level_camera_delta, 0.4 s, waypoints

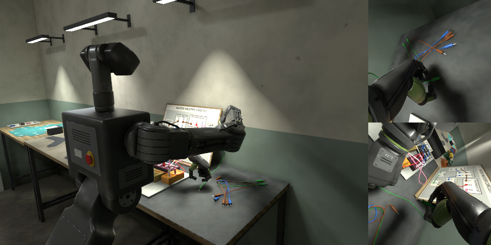R 153 402 1231, 14 96 22, -84 0 53, 3, tips 17 32 106, 19 54 108, 7 45 63, -10 43 56, -22 41 51. L 52 527 1099, -16 99 2, -98 -16 13, 12, tips 17 -28 106, 18 -67 108, 6 -43 74, -10 -40 66, -22 -39 60. Base. Camera 564, -1 21 98, 100 4 0

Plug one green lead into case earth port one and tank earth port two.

R500500500500500500497t500502499i501494497m500500500r500500499l500501500 L511522501500520500501t500500500i500499499m500500500r500500500l500500500 B500500500
